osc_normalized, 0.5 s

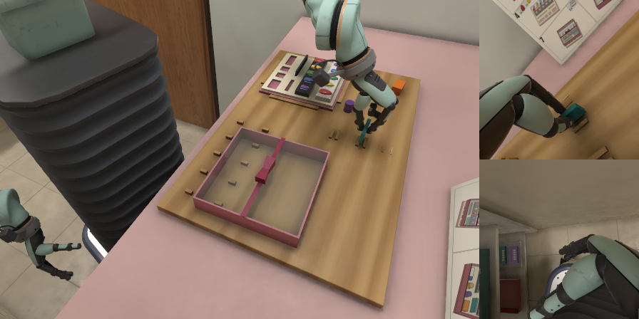R 136 -236 551, 67 57 -47, -5 -60 -80, 81, tips 13 -10 103, 18 89 104, 3 90 105. L 538 309 858, 0 0 -100, -95 -30 0, 0, tips 13 -30 104, 14 -45 106, 5 -38 53. Base. Camera 661 -176 1255, -47 48 -74, 74 68 -2

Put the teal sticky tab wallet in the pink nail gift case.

[0.000, 0.000, 0.000, 0.000, 0.000, 0.000, -1.00, 0.000, 0.000, 0.000, 0.000, 0.000, 0.000, 0.000, 0.000, 0.000, 0.000, 0.000, 0.054, 0.000, 0.000, 0.000, 0.99, 0.000, 0.000, 0.000, 0.000, 0.000, 0.000, 0.000, 0.000, 0.000, 0.000, 0.000, 0.000]
